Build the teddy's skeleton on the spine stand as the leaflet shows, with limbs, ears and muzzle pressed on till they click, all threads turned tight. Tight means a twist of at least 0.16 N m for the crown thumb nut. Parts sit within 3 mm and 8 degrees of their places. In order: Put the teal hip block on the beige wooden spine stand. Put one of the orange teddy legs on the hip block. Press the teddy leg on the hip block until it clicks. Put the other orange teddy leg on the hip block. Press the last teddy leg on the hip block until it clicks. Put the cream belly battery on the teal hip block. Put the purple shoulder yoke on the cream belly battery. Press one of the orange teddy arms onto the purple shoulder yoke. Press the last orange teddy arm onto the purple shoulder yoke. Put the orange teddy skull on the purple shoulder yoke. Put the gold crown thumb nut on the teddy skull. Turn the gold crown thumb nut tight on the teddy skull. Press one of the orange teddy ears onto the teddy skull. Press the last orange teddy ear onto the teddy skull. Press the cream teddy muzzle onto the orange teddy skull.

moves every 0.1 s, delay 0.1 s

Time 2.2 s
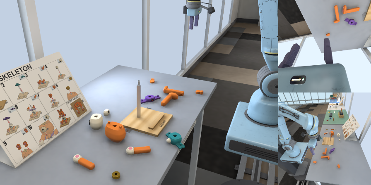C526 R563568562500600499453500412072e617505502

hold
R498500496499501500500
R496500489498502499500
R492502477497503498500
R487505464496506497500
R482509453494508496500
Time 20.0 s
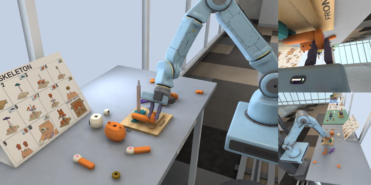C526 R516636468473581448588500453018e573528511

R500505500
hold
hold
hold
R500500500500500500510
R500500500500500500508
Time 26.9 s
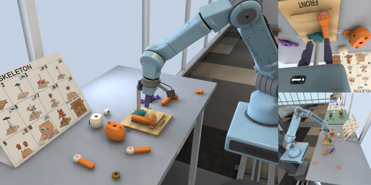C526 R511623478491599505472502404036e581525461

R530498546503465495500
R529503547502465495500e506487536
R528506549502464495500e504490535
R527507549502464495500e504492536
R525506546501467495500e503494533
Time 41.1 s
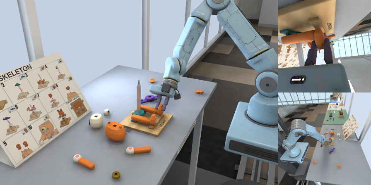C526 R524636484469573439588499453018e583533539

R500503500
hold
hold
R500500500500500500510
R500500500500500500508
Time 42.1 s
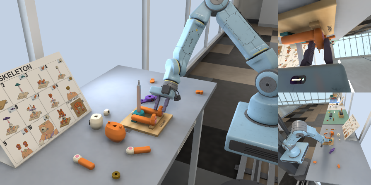C526 R525637485468573440588499453027e583534540

R508484512
R507479514500501499508
R504477511501505496500
R498478505503510492500
R493482500504517488500
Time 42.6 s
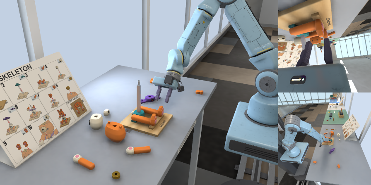C526 R527626490468576444584495446035e592522529

R491487498505521486500
R490491499505523486500
R491497499505524488500
R490502499505525489500
R491504498506524489500
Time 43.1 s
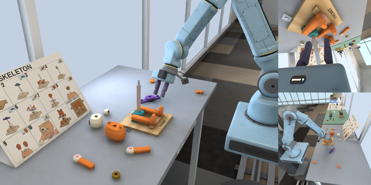C526 R522622490468588464550484415035e591515508

R491506498506524491500
R491508499505524493500
R491509500505525494500
R491510499506525495500
R491512498506526496500
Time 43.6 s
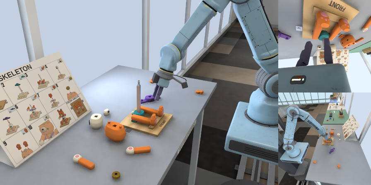C526 R517627489470595488505489401035e586516488

R491513499506527497500
R491514499506528498500
R491515499506527499500
R491518499505523500500e486523454
R492521501503514501500e484521472
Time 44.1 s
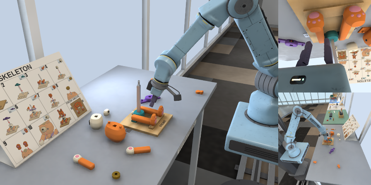C526 R512634489473596512457499410035e578526464

R493522503
R496517506
R499511504500500500479
R500506503
R500502501
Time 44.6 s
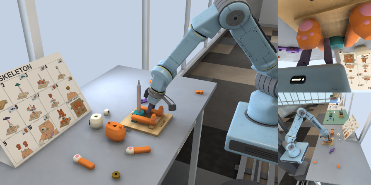C526 R510642491473595514453500412024e572531463

hold
hold
hold
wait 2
R500503500500500499500
R500507500
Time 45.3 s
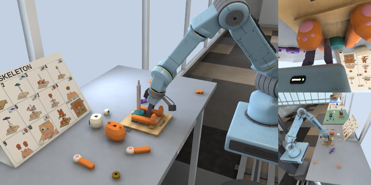C526 R510642491473595514453500412023e572531463

R500510500500500499500
R499513500
R499514500
R499513500
R500509500
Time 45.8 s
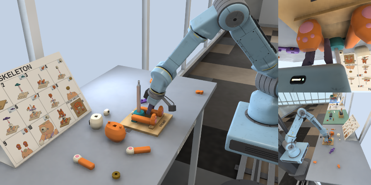C526 R510643491473595515453501412023e572531462

R500505500
R500501500
R501497499
hold
R500498500
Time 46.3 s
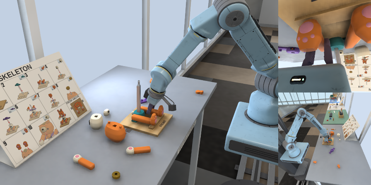C526 R510642491474595515453501412023e573531463

hold
hold
R500500499500501500500
R500501498500501500510
R500501499500501500508
hold
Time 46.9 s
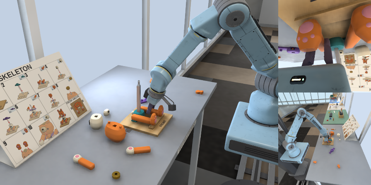C526 R510642490475596515452501412028e572531462

hold
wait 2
R500497498
R501492496
R503484496
R506479496
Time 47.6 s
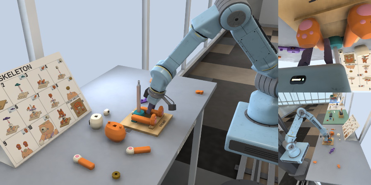C526 R511640490475596515452501412031e575529460

R506481497
R504486498
R501493499
hold
hold
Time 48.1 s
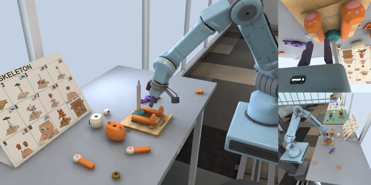C526 R513632488474596515452501412031e580526459

hold
hold
R500495500e500496499
R500488500e500488499
R500480500e501481500
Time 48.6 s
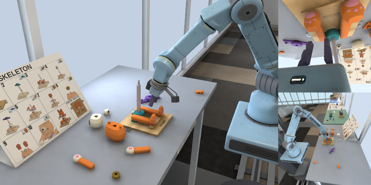C526 R513630488475596515452501412031e580524459

R500475500e503478500
R500476499e502479500
R500479500e500480500
R500481500e499480500
R500480500e499480500
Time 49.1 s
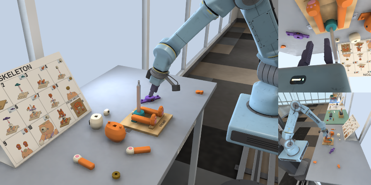C526 R513617488475596515452501412031e581512459

R500483500e498480500
R500490500e496486500
R500497500
hold
hold
